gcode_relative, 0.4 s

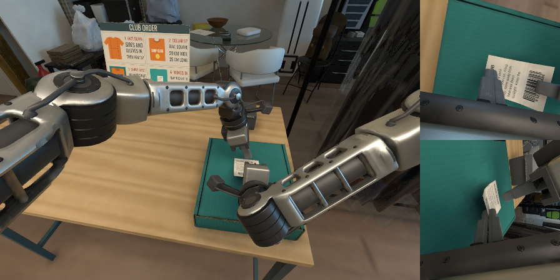R 424 -104 908, 81 -11 -58, 57 -8 82, 0. L 513 -114 901, -5 -37 -93, -99 13 0, 0. Base. Head 0 42. Camera 124 0 1308, 74 0 -67, 0 -100 0

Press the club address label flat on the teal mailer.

T1 G91 G1 X-1.1 Y-0.1 Z-1.5 A0.0 B0.0 C0.0 S0.8
T2 G91 G1 X-1.0 Y-0.9 Z-2.5
